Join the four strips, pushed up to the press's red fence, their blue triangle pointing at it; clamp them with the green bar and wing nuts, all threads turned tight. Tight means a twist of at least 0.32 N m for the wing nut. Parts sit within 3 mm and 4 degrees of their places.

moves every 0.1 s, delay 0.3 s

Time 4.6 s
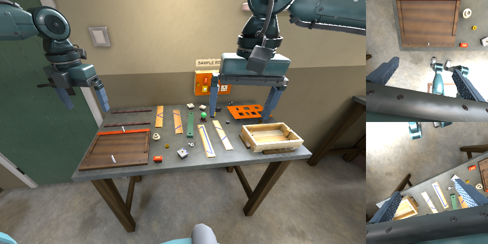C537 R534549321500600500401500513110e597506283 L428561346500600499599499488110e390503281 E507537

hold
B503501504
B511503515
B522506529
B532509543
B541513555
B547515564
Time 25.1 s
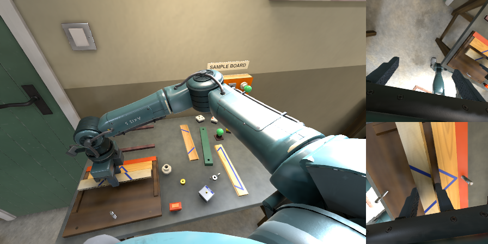C539 R445616316500600500481500598034e515541331 L374560283501600500588499547110e381502208 E472539

R501518502
R500518501
R500513500
R500508500
R500506500501500500510
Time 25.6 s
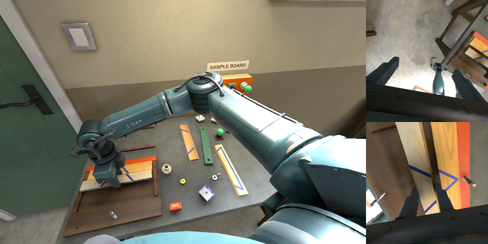C539 R445620316500600500481500598034e515543331 L374560283501600500588499547110e381502208 E472539

R500503500500500500505
hold
R500500500500500500500
R500500500501500500500
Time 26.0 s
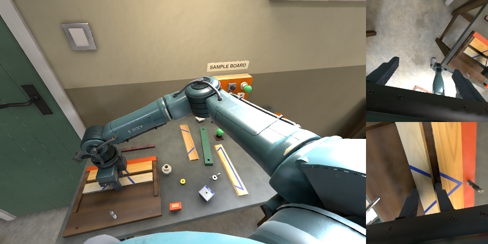C539 R445624317500600500481500598034e514546331 L374560283501600500588499547110e381502208 E472539

R500498500507500502500
R500496500513500503500
R500495500516500503500
R499496501515500503500
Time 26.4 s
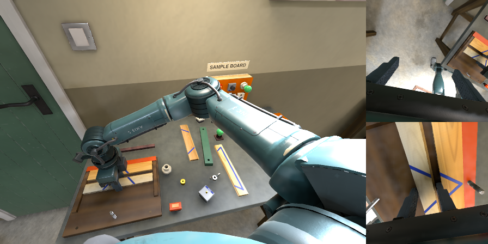C539 R445624317501600501481500598039e514546331 L374560283501600500588499547110e381502208 E472539

R499498506509500502500
R499499510
R498500512501500500500
R498500510
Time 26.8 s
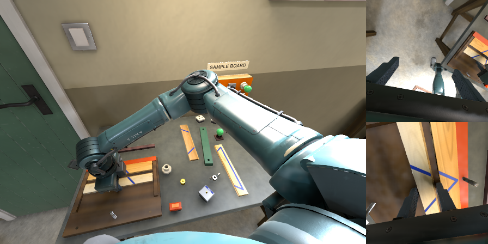C539 R445622317496598522482478596039e512541330 L374560283501600500588499547110e381502208 E472539

R498501509
R498502512
hold
R498501511
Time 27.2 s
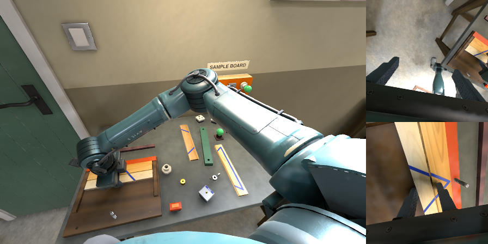C539 R444622320495597525482475595039e512540330 L374560283501600500588499547110e381502208 E472539

hold
hold
R498501511
R498501512
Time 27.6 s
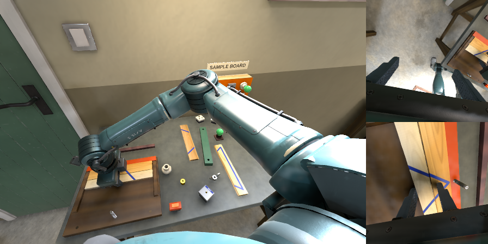C539 R444623321496597523481477595041e512541330 L374560283501600500588499547110e381502208 E472539

R498501513
R498501512
hold
hold
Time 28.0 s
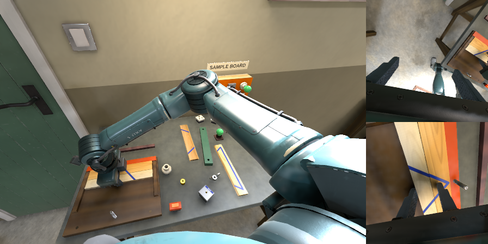C539 R444623322496597522481477596041e512541330 L374560283501600500588499547110e380502208 E472539

R500499504
R501495498502501501510
R501485496498501500500
R504476498493502499500
R515472509491510498500
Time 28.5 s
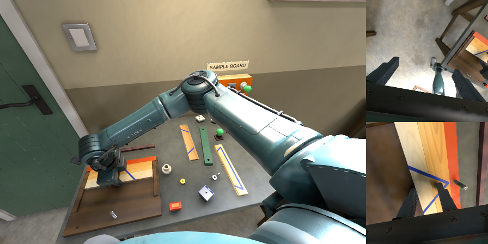C539 R444622322496597523481477595040e512541330 L374560283501600500588499547110e381502208 E472539

R528474520490519499500e533486513
R537482528492525500500
R541490532495528500500
R542496534497530500500
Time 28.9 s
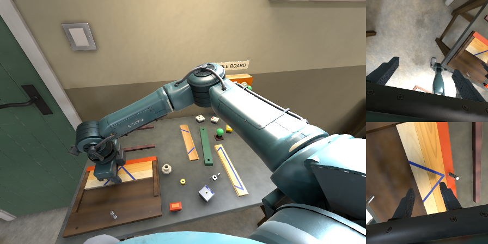C539 R447614322499599515488485598051e517537332 L374560283501600500588499547110e381502208 E472539

R542498535498530500500
R542500535498530501500
R542500535498530501500
R542501535499530500500
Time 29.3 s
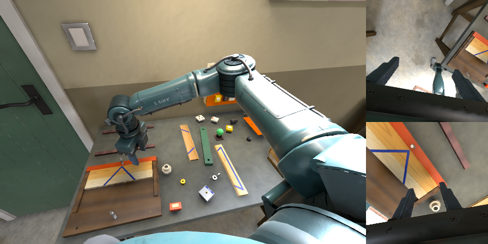C539 R464608335502600506529494596051e535534337 L374560283501600500588499547110e381502208 E472539

R542501535499529500500e534499498
R542501535499529501500e534498496
R542502535499530501500
R541506534500530501500
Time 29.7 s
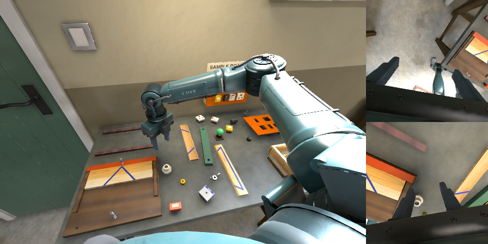C539 R483608350502600502568497573051e553535338 L374560283501600500588499547110e381502208 E472539

R538511532500527501500
R526518522500518501500
R513523511500509500500
R504516504500503500500
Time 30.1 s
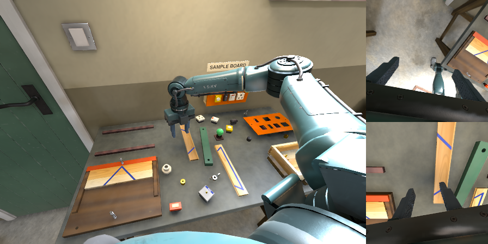C539 R501609365501600500593499536051e567535336 L374560283501600500588499547110e381502208 E472539

hold
hold
hold
hold
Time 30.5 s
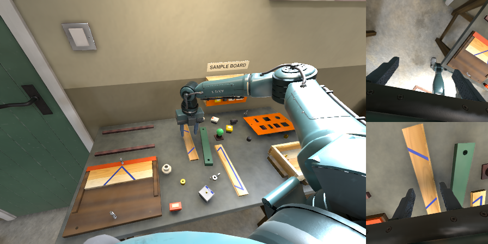C539 R509617371500600499598500519051e570539335 L374560283501600500588499547110e381502208 E472539

R499509500
R499519499
R500523499
R500520500
R500515500
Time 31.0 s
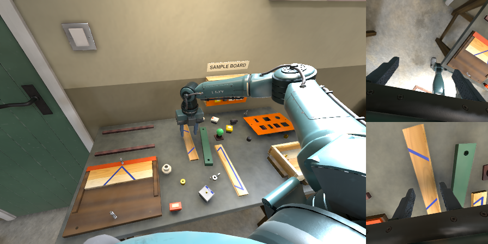C539 R509617371500600500598500519051e570540336 L374560283501600500588499547110e381502208 E472539

R500509500
R500504500
hold
hold
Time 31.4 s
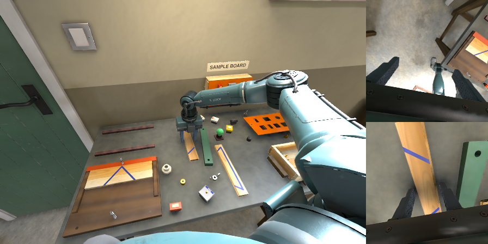C539 R509627371500600500598500519051e568544336 L374560283501600500588499547110e381502208 E472539

R500500500500500500460
R500500500500500500460
R500500500500500500460
R500500500500500500460
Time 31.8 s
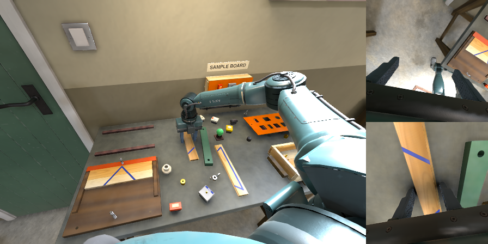C539 R509628371500600500598500519051e568544336 L374560283501600500588499547110e381502208 E472539

hold
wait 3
R500487500
R499474499
R496462496500497500500e503479499
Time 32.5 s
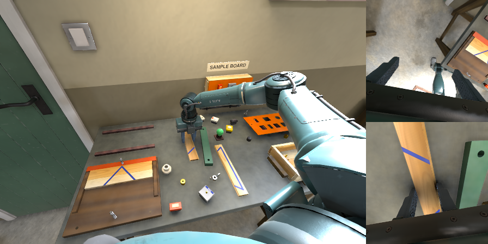C539 R509628371500600500598500519040e568544336 L374560283501600500588499547110e381502208 E472539

R491458490500493500500e502479499
R479467478500485500500e494485501
R469482467500477500500
R463492462500473500500
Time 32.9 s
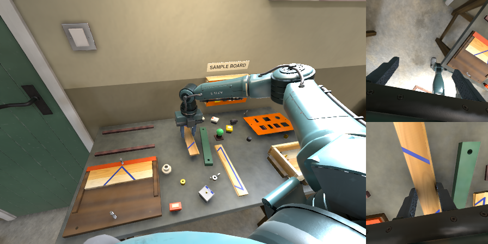C539 R507616370500600500598500522040e569540336 L374560283501600500588499547110e381503208 E472539

R462496461500473500500
R462499461500473500500
R463499461500472500500
R463500461499472500500
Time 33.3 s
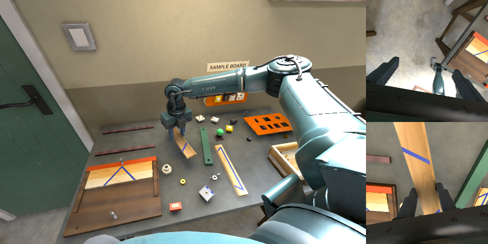C539 R494609356500600500584500554040e565535337 L374560283501600500588499547110e381502208 E472539

R463500461499473500500e461496500
R462500460500473500500e459496498
R462500461500472500500
R463501461500472500500
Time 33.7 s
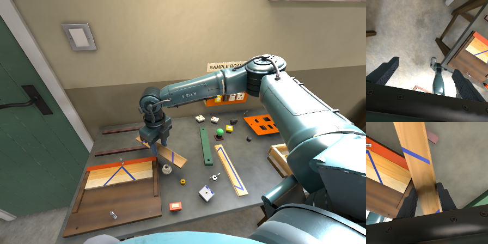C539 R477608339501600500555500583040e551535338 L374560283501600500588500547110e381502208 E472539

R463502461500473501500
R463505462500474501500
R465509464500475500500
R474515473500481500500
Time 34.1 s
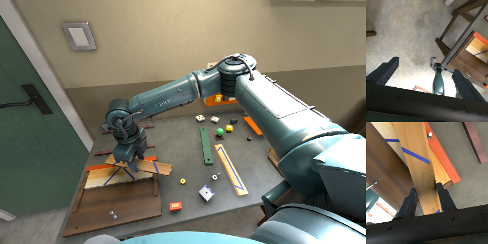C539 R460608322501600500516499599040e533534337 L374560283501600500588500547110e381502208 E472539

R484519484500488501500
R493513494
R498504498500499500500
hold
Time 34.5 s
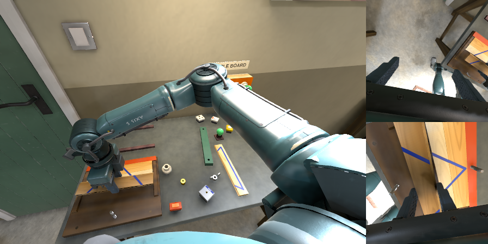C539 R447613309501600501484499599040e516538332 L374560283501600500588499547110e381502208 E472539

hold
R501510501
R501519501
R501519500
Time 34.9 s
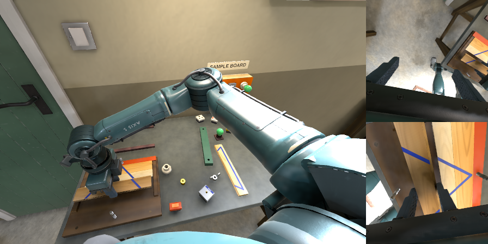C539 R446615308500600501481499598040e514540331 L374560283501600500588499547110e381502208 E472539

R500512500
R500508500
R500506500500500500510
R500503500500500500505
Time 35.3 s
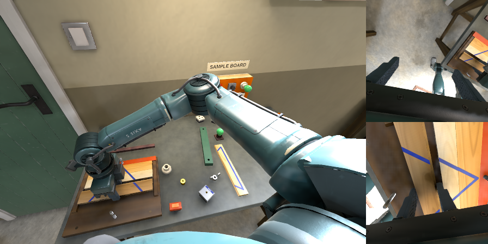C539 R446622308501600501481500598040e514543330 L374560283501600500588499547110e381502208 E472539

hold
hold
R501500501501500500500
R501498501506500502500
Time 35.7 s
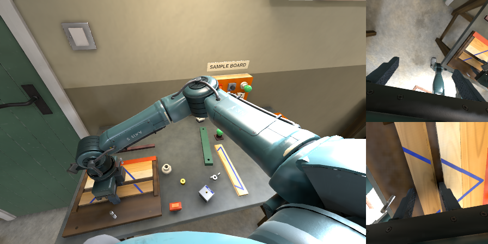C539 R446624308501600500481500598045e513545330 L374560283501600500588499547110e381502208 E472539

R500496500513500503500
R500495500516500503500
R500495501515500503500
R499497506509500502500
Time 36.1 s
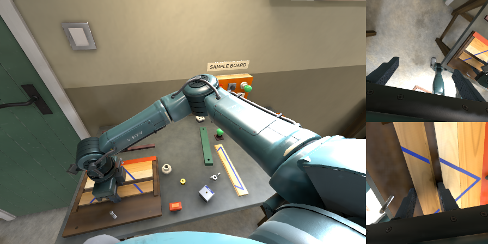C539 R447623308499600507481493598045e513544330 L374560283501600500588499547110e381502208 E472539

R498499510
R498500511
R498500510500500500500
R498501509e500498500
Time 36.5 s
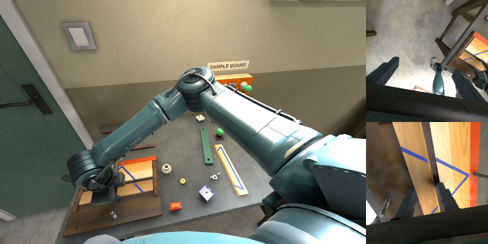C539 R446622310495597524482475595045e510539328 L374560283501600500588499547110e381502208 E472539

R498502512
hold
R498501511
hold
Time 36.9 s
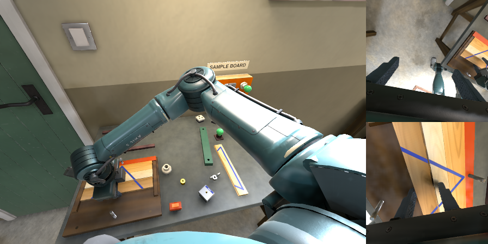C539 R445622313496597523481476595046e510539329 L374560283501600500588499547110e381502208 E472539

R498501510
hold
R498502511
R498502513
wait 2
